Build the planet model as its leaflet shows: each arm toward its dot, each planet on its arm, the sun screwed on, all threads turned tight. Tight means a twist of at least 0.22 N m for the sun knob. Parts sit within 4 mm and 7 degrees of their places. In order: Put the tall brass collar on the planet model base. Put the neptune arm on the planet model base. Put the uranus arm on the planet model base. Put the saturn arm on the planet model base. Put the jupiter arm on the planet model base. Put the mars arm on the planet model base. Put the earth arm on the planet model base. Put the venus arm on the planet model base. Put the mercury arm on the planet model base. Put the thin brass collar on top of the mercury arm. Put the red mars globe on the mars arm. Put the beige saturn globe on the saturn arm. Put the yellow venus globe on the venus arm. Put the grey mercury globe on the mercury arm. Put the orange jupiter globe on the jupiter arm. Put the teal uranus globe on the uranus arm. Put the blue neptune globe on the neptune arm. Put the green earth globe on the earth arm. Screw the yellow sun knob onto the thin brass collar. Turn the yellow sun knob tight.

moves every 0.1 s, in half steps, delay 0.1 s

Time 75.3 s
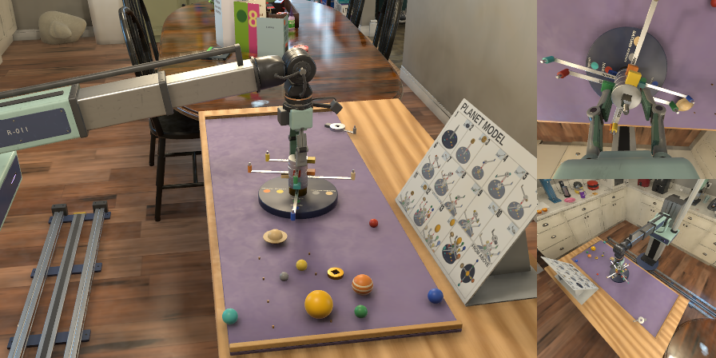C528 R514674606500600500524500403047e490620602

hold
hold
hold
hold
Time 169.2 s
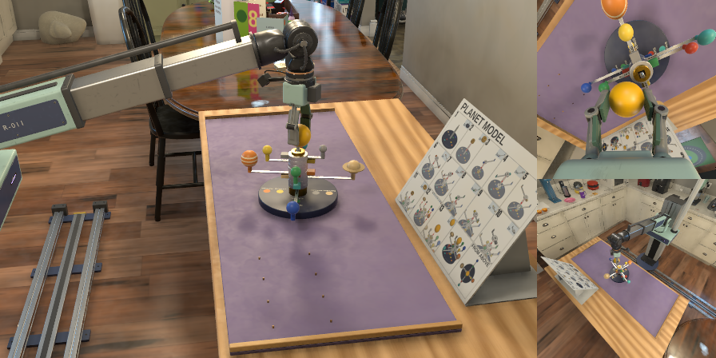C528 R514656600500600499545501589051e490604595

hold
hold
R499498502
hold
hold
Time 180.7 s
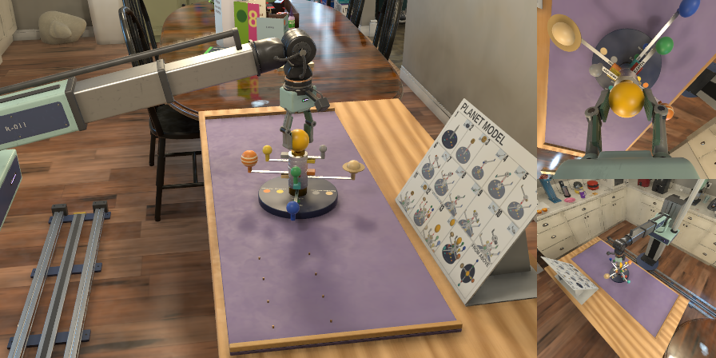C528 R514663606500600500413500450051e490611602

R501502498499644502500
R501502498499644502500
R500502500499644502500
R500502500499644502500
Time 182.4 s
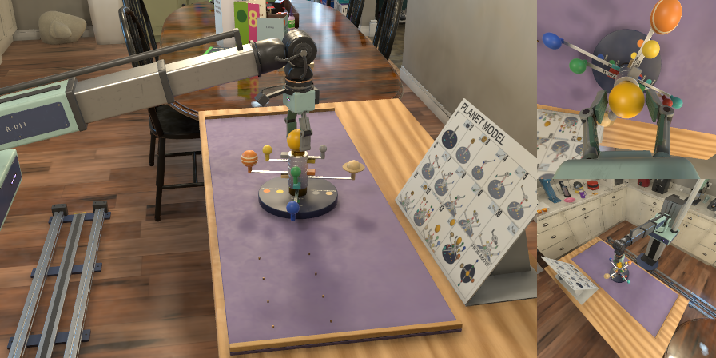C528 R514664606499600500460500592062e490611602

R500500500500410500500
R500500500500376500500
R500500500500362500500
R500500500502356501500
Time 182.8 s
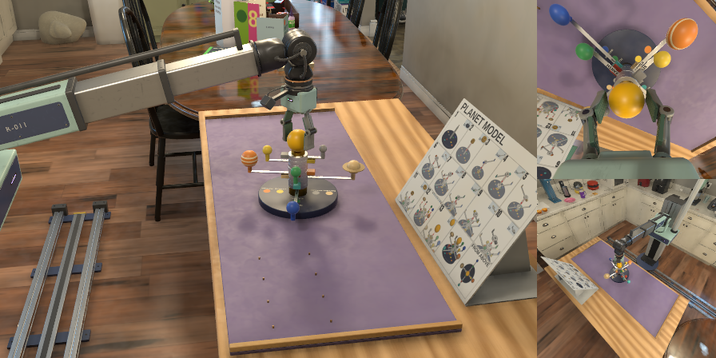C528 R514663606500600500428500569062e490611602

R500500500502356501500
R500500500502356501500
R500500500500356500500
R500500500500356500500
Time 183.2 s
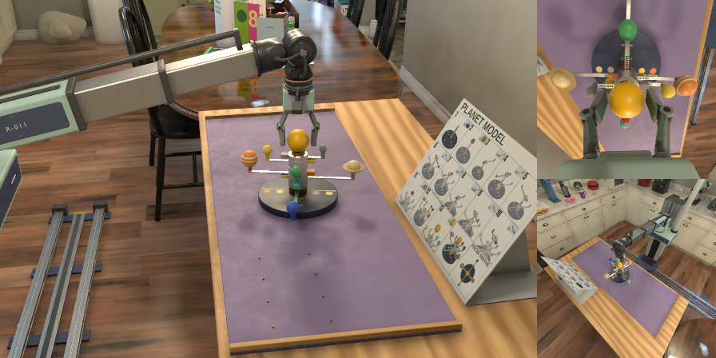C528 R514663606499600500400499493062e490611602

R500500500500356500500
R500500500500356500500
R500500500500356500500
R500500500500356500500
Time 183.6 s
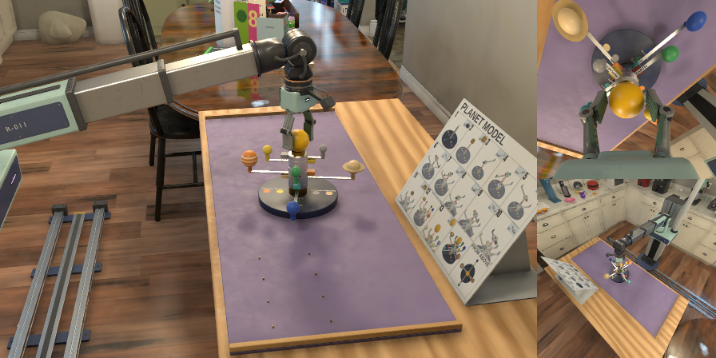C528 R514663606500600500438500421062e490611602

R500500500502356501500
R500500500502356501500
R500500500500356500500
R500500500500356500500
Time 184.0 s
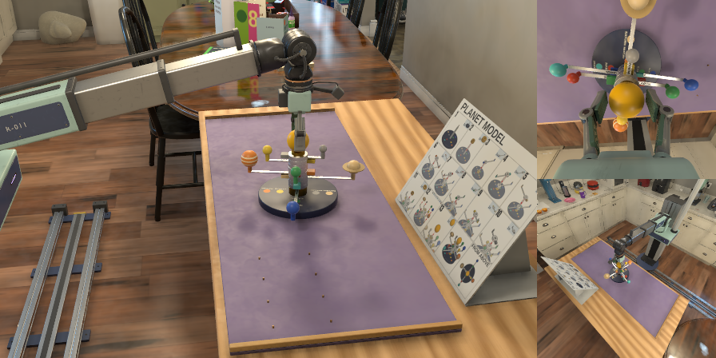C528 R514663606500600500517500401062e490611602

R500500500500356500500
R500500500500356500500
R500500500500356500500
R500500500500356500500
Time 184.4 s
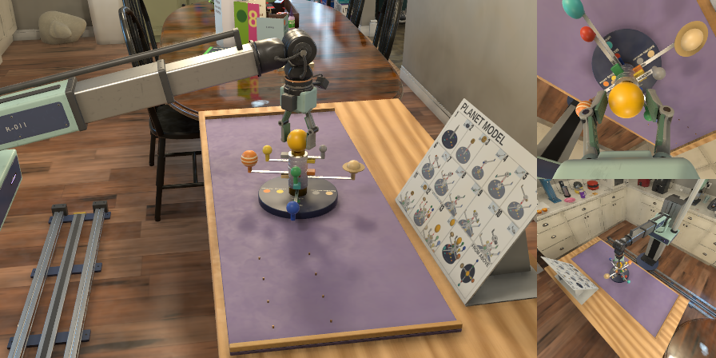C528 R514663606500600500584500446062e490611602

R500500500500358500500
R500500500500358500500
R500500500500356500500
R500500500500356500500
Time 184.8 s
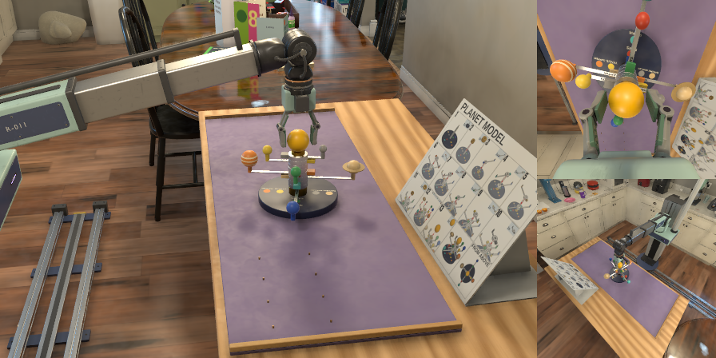C528 R514663606500600500597500526062e490611602

R500500500500356500500
R500500500502356501500
R500500500502364501500
R500500500500402500500
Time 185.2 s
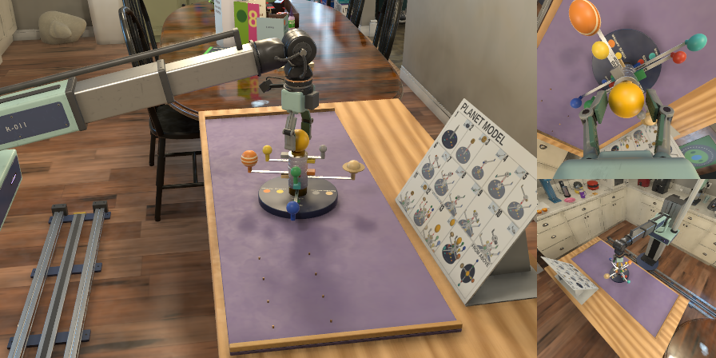C528 R514663606500600500546500589062e490611602

hold
R500500500500482500500
R500500500500496500460
R501500498500500500460
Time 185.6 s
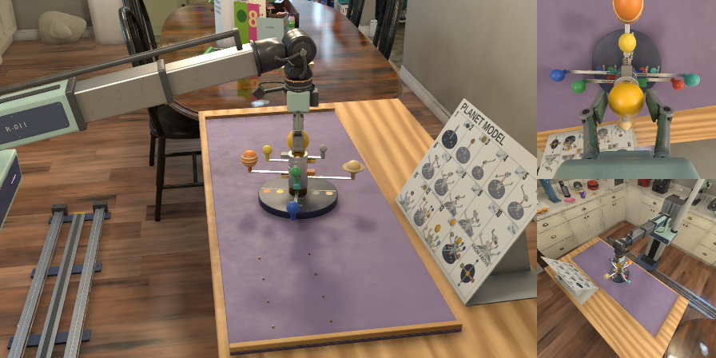C528 R514663606500600500504500600062e490611602

R500500500500500500460
R500500500500500500460
R500500500500508500490
R500500500500546500490
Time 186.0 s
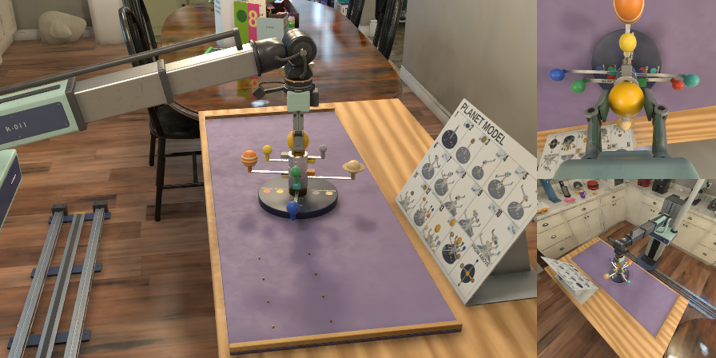C528 R514663606500600500504500600051e490611602

R500502500500590500490
R500502500500626500500
R500502500500640500500
R500502500500642500500
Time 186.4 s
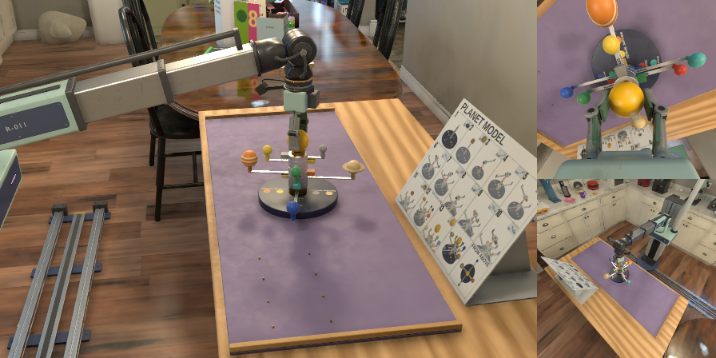C528 R514663606500600500543500590051e490611602

R500502500500642500500
R500502500500644500500
R500502500500644500500
R500502500500644500500
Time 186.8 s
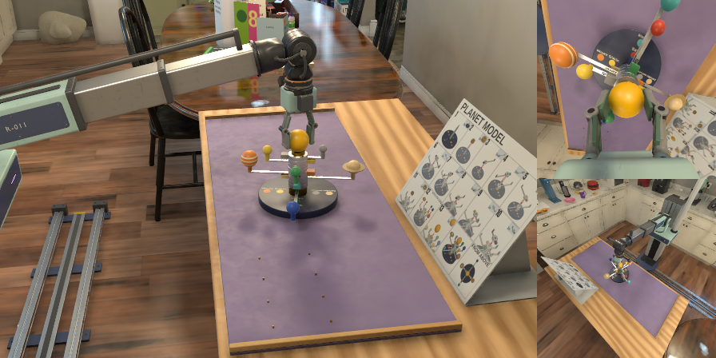C528 R514663606500600500596500530051e490611602

R500502500499644502500
R500502500499644502500
R500502500499644502500
R502502501499644502500
